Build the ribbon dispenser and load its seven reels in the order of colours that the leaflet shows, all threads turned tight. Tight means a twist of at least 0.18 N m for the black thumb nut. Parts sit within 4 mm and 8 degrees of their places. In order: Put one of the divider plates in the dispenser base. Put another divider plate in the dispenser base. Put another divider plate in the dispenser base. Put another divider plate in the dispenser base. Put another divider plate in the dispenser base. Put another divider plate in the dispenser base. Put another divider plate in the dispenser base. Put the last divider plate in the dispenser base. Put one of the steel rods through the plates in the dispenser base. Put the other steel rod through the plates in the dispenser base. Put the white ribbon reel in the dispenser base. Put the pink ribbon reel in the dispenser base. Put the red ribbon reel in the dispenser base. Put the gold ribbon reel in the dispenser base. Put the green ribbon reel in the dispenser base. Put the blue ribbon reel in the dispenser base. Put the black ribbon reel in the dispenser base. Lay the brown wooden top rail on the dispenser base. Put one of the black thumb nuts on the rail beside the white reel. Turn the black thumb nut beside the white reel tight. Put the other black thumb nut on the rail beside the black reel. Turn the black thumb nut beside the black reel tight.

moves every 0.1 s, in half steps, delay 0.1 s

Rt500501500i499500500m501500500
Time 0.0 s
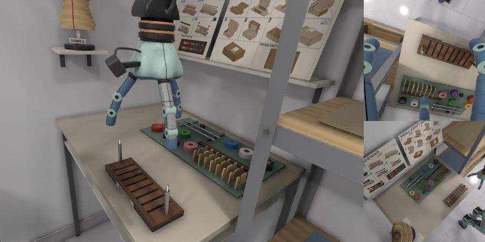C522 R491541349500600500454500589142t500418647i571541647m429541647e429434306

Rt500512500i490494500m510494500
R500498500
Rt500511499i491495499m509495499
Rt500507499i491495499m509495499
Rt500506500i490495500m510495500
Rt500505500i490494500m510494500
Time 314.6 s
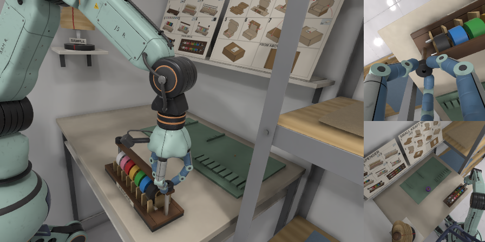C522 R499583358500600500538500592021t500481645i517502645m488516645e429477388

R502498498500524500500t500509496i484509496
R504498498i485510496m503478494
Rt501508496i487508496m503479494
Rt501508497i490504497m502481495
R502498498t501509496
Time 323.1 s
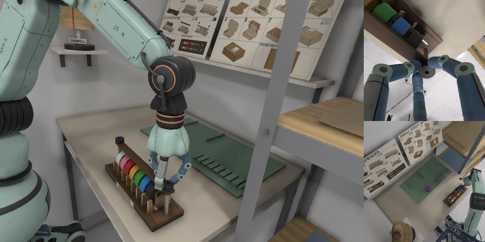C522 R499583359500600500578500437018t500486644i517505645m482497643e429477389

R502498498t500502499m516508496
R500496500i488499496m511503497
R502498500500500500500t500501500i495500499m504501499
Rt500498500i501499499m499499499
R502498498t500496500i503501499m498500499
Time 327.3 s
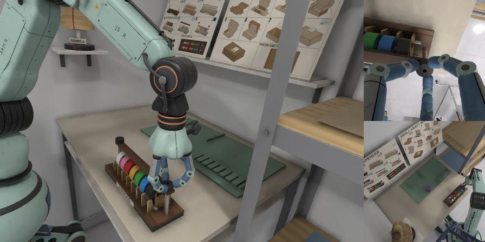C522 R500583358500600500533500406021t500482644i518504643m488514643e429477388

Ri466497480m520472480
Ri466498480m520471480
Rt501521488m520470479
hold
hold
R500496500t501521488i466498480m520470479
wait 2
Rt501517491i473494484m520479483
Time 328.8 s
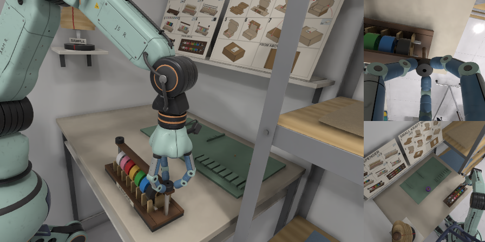C522 R500582358500600500532500405027t500478644i519508644m483514644e429477388

Rt500498501i502502501m498501501
R498498500t500496501i503503501m496501501
R498486500t500495502i503504502m495501502
R500474498i503504502m495501502
R500470498t500497501
R500468500t500493501i506505501m493503501
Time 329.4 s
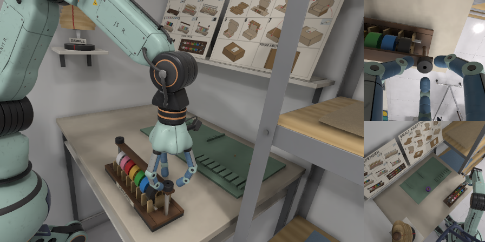C522 R500579358500600500532500405039t500472646i524513646m477515646e428476389

R504458506t500485500i513508500m487506500
R513446511t500487500m488506500
R524424518
R532408523
R528422524
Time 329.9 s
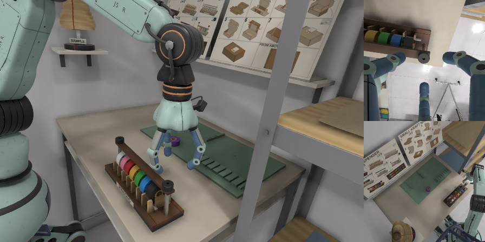C522 R502565360500600500532500405068t500458647i536521646m464521647e425475390

R522448520
R513474511
hold
hold
hold
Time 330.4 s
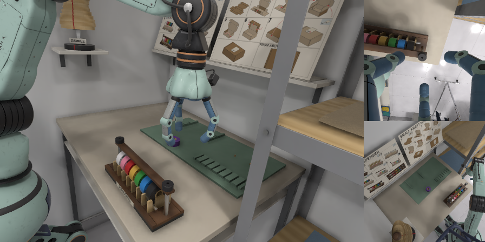C522 R507553364500600500532500405070t500457647i537522646m463521647e425475391

hold
hold
R502502500
hold
hold
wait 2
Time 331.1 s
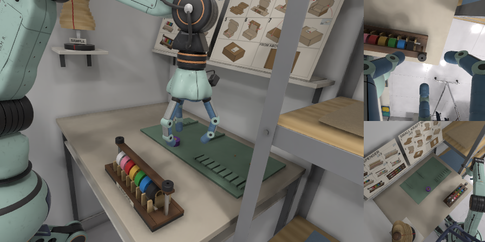C522 R507553364500600500532500405070t500457647i538522646m463521647e425475391

hold
hold
hold
hold
hold
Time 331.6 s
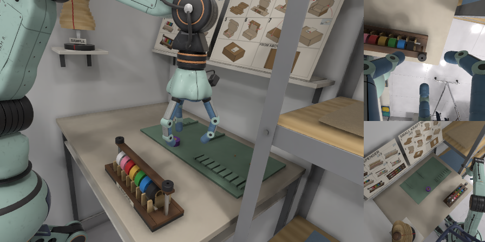C522 R507553364500600500532500405070t500457647i538522646m463521647e425475391

done
